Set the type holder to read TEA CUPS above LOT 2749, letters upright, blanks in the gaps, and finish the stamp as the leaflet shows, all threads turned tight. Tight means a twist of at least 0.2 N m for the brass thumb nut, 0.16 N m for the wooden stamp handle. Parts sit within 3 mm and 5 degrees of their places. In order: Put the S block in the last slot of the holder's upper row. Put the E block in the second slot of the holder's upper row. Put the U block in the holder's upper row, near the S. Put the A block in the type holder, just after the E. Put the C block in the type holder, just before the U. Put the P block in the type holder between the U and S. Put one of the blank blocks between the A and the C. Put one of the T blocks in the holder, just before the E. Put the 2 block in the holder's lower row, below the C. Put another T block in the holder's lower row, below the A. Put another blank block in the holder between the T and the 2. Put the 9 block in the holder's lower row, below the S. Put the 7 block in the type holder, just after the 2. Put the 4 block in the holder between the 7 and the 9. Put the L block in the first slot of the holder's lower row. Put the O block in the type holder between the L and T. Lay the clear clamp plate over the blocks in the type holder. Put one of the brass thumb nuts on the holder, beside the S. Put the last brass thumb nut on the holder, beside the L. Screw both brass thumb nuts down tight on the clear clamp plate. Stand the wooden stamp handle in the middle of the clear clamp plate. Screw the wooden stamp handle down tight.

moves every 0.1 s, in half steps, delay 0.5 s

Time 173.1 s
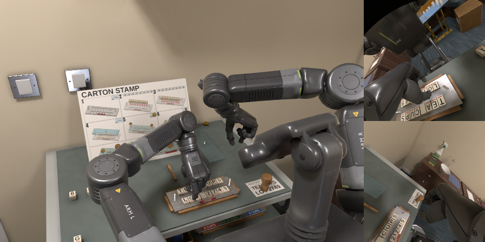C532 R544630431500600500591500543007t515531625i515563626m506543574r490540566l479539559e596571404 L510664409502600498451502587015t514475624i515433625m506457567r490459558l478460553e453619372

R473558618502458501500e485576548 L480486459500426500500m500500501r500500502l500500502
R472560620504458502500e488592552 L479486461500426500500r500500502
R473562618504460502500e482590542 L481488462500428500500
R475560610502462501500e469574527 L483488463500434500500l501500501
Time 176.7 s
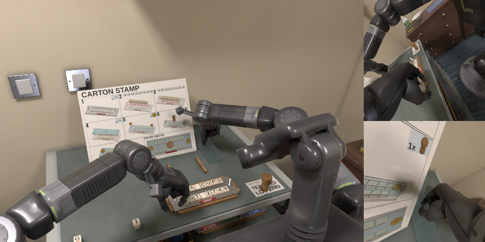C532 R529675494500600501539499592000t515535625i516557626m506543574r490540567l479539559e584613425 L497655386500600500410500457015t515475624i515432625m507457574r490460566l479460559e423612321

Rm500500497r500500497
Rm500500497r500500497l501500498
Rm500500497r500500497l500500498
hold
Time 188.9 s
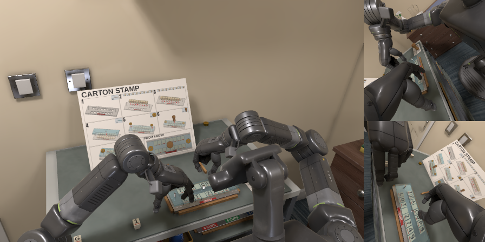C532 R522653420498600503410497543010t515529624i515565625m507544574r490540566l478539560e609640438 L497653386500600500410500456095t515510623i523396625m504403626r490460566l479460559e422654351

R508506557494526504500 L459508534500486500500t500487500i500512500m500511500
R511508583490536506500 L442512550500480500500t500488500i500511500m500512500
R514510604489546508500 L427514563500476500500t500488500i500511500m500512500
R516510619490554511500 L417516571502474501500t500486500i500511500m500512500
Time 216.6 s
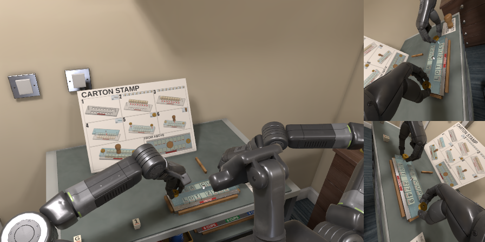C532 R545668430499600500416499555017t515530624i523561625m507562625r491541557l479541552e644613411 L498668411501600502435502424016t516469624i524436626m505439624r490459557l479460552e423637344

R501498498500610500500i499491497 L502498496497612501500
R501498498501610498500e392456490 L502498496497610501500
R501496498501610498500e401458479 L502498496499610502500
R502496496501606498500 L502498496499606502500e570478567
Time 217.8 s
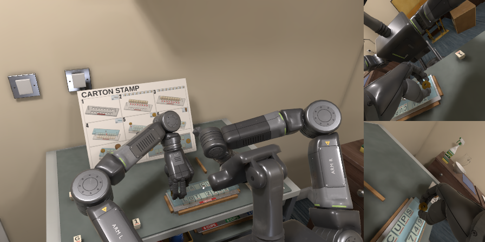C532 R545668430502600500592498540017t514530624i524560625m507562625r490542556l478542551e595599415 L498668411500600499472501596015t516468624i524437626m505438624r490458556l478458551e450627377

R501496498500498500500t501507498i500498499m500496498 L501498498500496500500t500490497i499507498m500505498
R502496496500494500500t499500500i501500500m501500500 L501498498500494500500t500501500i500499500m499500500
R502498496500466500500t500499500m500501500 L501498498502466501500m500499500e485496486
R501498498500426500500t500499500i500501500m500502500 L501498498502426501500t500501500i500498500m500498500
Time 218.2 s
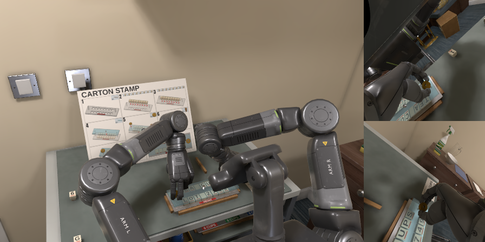C532 R545668430501600501594498534017t514530624i524560625m507562625r490542556l478542551e594599414 L498668411501600498478502598016t515468624i524437625m506438625r490457556l478458551e451626377

R502498496500400500500t500499500i500502500m500502500 L500496496501398498500t500502500i500498500m501498500e445492444
R502500496500390500500t499498500i500503500m500503500 L499500497499390497500t501503500i500497500m500497500e430512433
R501498498500390500500i500503500m500503500 L501498498500390500500t501503500i500497500m500496500e429528432
R501496498500390500500i500503500m500503500r500500501l500500501e602560532 L503496499501390498500
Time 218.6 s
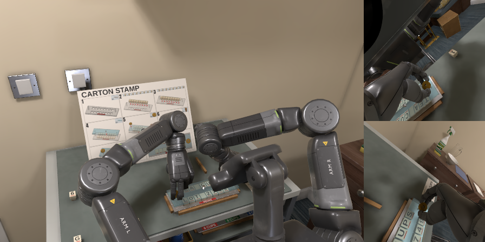C532 R545668430501600501593498536019t515528624i524561625m507563625r490542556l478542551e595599414 L498668411500600498476502597017t515469624i525436626m505437625r490457556l478458551e451626377

R502498496500390500500i499503500r500500503l500499504e607592545 L503494499501388498500m500499500r500500503l500501501
R503500499500392500500t501500500r500499503l500499503 L501496498501388498500i499500500r500500504l501502505
R504498500499392502500r500498507l501498505 L501496498503390499500r500501504l500501504
R503498499499394502500l500500503 L502498496503394499500m501500500r500503506l500501503e495454420
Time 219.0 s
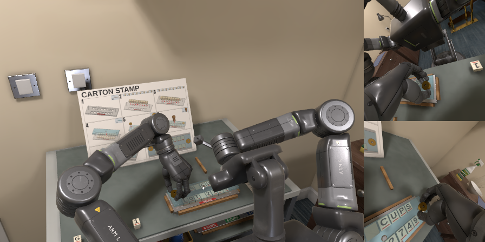C532 R545668430501600501543499590024t514526624i525564625m507566625r490542556l478542551e612602416 L498668411501600499416501555024t515473624i525433626m506434625r490457556l478458551e436627362

R503498499500400500500i500501501r500500504l500500503 L504496497501400498500l500500502
R502500501500404500500r500500502l500500502 L504496497501404498500e535420441
R500500500499410502500r500500502 L501498498503410499500r500500502l501500502
R500498500497416501500e508558515 L501498498502416501500r500500502e550432475
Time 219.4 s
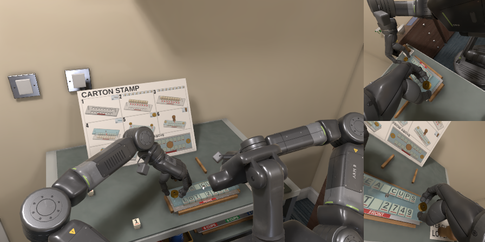C532 R545668430500600501464499593028t514525624i524567625m507568625r490542559l478541554e635621423 L497668411501600500403501476028t515475624i524432626m506432625r490457559l478460554e428624343

R501498498497422501500l501500501e490562526 L502498496500422500500l500500502
R500500500498422499500r500500501 L501498498500420500500e532472522
R498498499500414500500 L500496500500412500500l500500502e538472541
R499498497500404500500l500499501 L501498498500404500500e543478563
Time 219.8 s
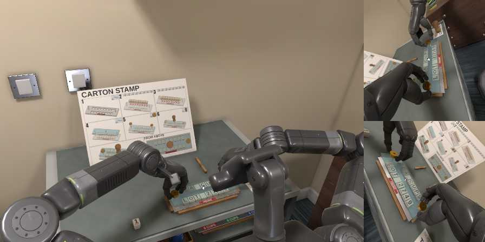C532 R545668430500600501411499546029t515525624i524568626m507568625r490541564l478540558e646634422 L498668411501600501443501418028t515475624i524432626m507432625r490460564l478460556e434608331

R499498497499396502500 L501498498500398500500e547490585
R498500499499392502500 L503498499500392500500e549506606
R498500499500390500500 L501500498500390500500e555514607
R499498497501390498500e398498531 L501500498498390499500
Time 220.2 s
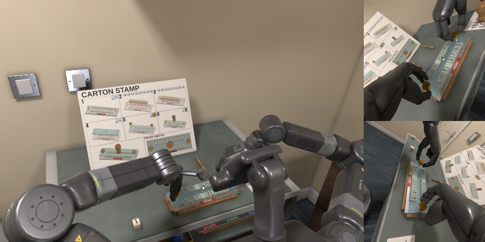C532 R546668430499600500400499496029t515525624i524568626m507568625r490540566l479540559e644643426 L498668411500600501491502400028t515475624i524432626m507432625r490460566l478460558e440602331

R499496497503388499500 L502498496497388501500
R500496496503392499500e404480514 L503496495497390501500
R497500496501402498500e429430495 L502500496498402499500
R496498498501414498500e451378472 L499500497498414499500
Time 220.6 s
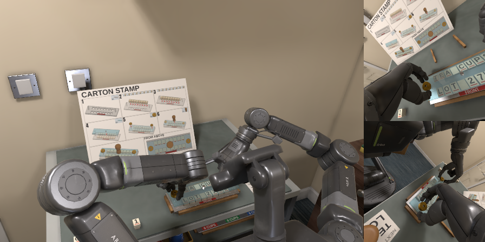C532 R545668430499600498436498423029t515525624i524568626m507568625r490540566l478539559e626647436 L498668411500600502568502427028t515475624i524432626m507432625r490460566l478460559e452600353

R499496497503426499500e457372459 L500498496500426500500e541498522
R504496497503456499500e473420469 L500498496500456500500
hold
R500500500500498500500
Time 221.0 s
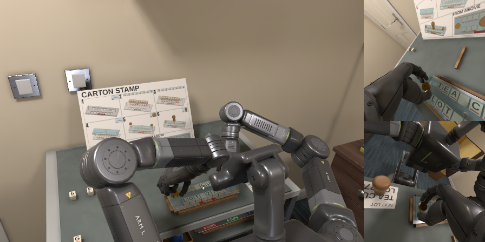C532 R545668430499600498511498401028t515525624i524568626m507568625r490540566l478539559e608641438 L498668411498600501600502498028t515475624i524432626m507432625r490460566l478460559e467598364

hold
Rt500503500i500495500m500496500 Lt500496500i500504500m500503500
R499496497500502500500t500505500i500493500m500495500 L499498497500504500500t500495500i500506500m500505500
R499496497500506500500i500493500m500495500 L499498497500506500500t500495500i500506500
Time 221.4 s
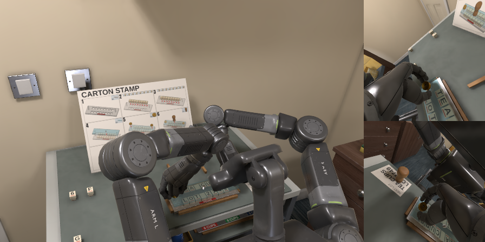C532 R545668430501600499551498414028t515525624i524568626m507568625r490540566l478539559e602623432 L498668411498600500592501540028t515475624i524432626m507432625r490460566l478460559e472598366

R501498498500514500500t500504500i500493499m500494500 L499498497500512500500t500498500i500506500m500505500
R501500498500528500500t500505499i499496499m499497499 L501498498500526500500i500502499m500501499
R501500498502560501500t501514496i499492497m499493497r500500497l501501498e541500498 L501498498500560500500t501488497i499506498m499504498r500500498l500500499
R500498500502592501500t502522492i498489496m499490495e567494490 L501498498500592500500t502479493i498510496m499508496r500500497l500500497
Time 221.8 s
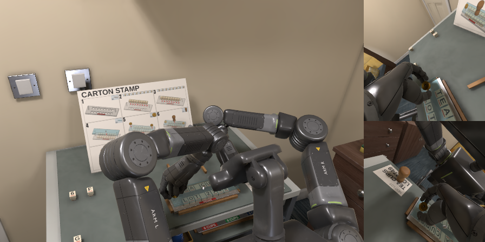C532 R545668430501600498551498414025t515526624i524566626m507566625r490540566l478539559e602623432 L498668411498600500592501540025t515473624i524434626m507433625r490460566l478460559e472598366

R499498497500606500500t503523491i498488495m499488494r500500497l501501497 L501498498500606500500t502475491i498512496m499510496l501500497
R499498497500610500500t503523492i498488496m499487494r500500497l501500498e595528493 L499498497500610500500t501477492i498513496m500510496r500500497e413528464
R499496497500608500500r500500497l501500498e596550495 L499498497501608498500m500511496r500500497l501499498
R500496500499608502500r500500497l500500498 L499498497501608498500l500500498e390572471
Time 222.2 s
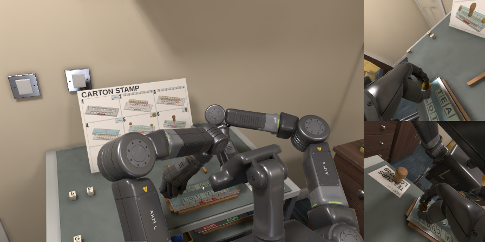C532 R545668430501600498542498409019t515528625i524562626m507563626r490540566l478539559e604624432 L498668411498600500595502530020t515472625i524437626m507437626r490460566l478460559e471598365

R500496500501608503500i497488496r500500497l500500498 L499498497502608501500r500500497l500500498
R498498499502608501500 L496498498502606501500r500500497l500500498
R500498500502608501500r500501497l500501498e563474448 L499498497500606500500
R500496500500604500500 L499498497500604500500r500499498l500499498
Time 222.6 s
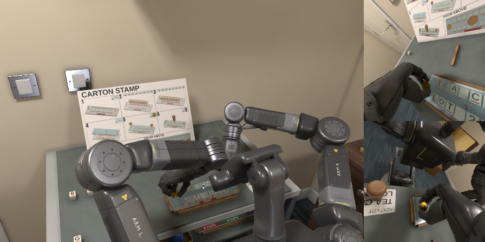C532 R545669430500600499461499408016t515531624i524560625m505563625r490540562l479540556e626628430 L498668411499600500586501449016t516469624i524438625m506437625r490460562l479460556e452602356

R500496500500594500500e529452450 L498498499501594498500
R500498500502584501500r500501498l500501498 L498498499501584498500
R502498501502580501500e497452465 L498498499500580500500r500499499l500499498
R502498501500580500500e486470487 L500498500500580500500
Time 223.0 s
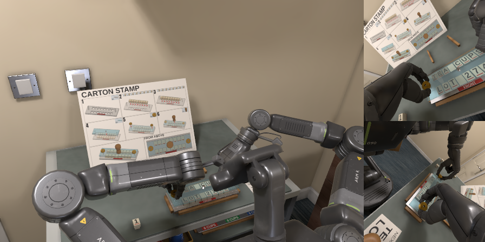C532 R545669430499600499407499463016t516531624i524561626m505563625r490540559l479540554e643626421 L498668411499600502525502403016t516469624i524438626m505438625r490460559l479460554e432619347

R502498501501582498500t501523492r499501499e472482507 L500498500498580499500
R502498501501588498500e456484521 L500498500498586499500t500478491i498513495r499499499
R502498501501598498500e434484535 L501498498497596501500
R502498501501604498500e411488546 L501498498497604501500
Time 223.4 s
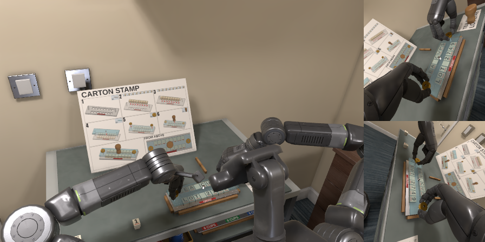C532 R545668430499600500404499529016t516531624i524561626m505563625r490541557l478541552e647616411 L498668411501600502458502409016t516469624i524438626m505438625r490459558l478459552e423632342

R503498499500606500500e396496549 L501498498498606499500t499479492i497514495r500499499
R503498499500608500500e388486534 L501496498498610499500
R501498498501610498500e386460505 L504496497499610502500
R502498496501610498500e394452484 L504498497499610502500
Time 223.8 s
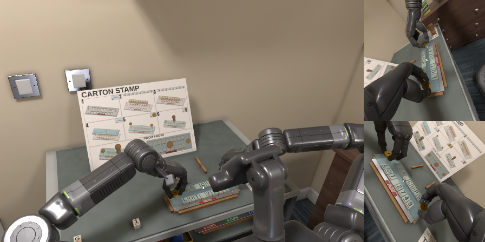C532 R545668430499600501440499580016t516531624i524561626m505563625r490542556l478542551e638612415 L497668411501600502413502450015t516468624i525438626m505437625r490458557l478458551e423641348

R504498497501608498500 L504498497498610504500
R503498499500602500500e420478486 L504496497498604504500e570482567
R501498498500592500500e434472477 L505496498499594502500e559422533
R502496496500580500500 L504496497499582502500e558378504
